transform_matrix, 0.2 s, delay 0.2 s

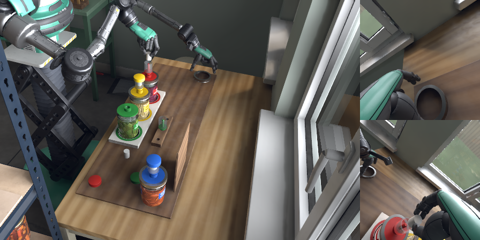R 418 90 261, 6 -1 -100, 100 -1 6, 14, tips 15 33 124, 24 62 125, 6 62 125, -10 43 56, -22 42 51. L 620 363 58, 0 0 -100, -97 -26 0, 96, tips 15 12 123, 24 -105 124, 6 -106 126, -10 -40 66, -22 -39 59. Base. Camera 806 -1079 963, -14 74 -65, 97 25 7
right matrix: 0.009 0.998 0.057 0.418 1.000 -0.008 -0.009 0.090 -0.008 0.057 -0.998 0.261; gripper: 0.014; thumb: 0.015 0.033 0.124; index: 0.024 0.062 0.125; middle: 0.006 0.062 0.125; ring: -0.010 0.043 0.056; little: -0.022 0.042 0.051
left matrix: 0.255 -0.967 0.003 0.620 -0.967 -0.255 0.000 0.363 0.001 -0.003 -1.000 0.058; gripper: 0.096; thumb: 0.015 0.012 0.123; index: 0.024 -0.105 0.124; middle: 0.006 -0.106 0.126; ring: -0.010 -0.040 0.066; little: -0.022 -0.039 0.059
base: 0.000 0.000 0.000

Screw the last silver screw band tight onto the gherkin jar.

right matrix: -0.001 0.999 0.050 0.416 1.000 0.001 0.000 0.094 0.000 0.050 -0.999 0.252; gripper: 0.000; thumb: 0.016 0.044 0.120; index: 0.023 0.056 0.123; middle: 0.006 0.057 0.123; ring: -0.010 0.043 0.055; little: -0.021 0.042 0.051
left matrix: 0.255 -0.967 0.003 0.620 -0.967 -0.255 0.001 0.362 0.000 -0.003 -1.000 0.058; index: 0.024 -0.106 0.124; little: -0.021 -0.039 0.059
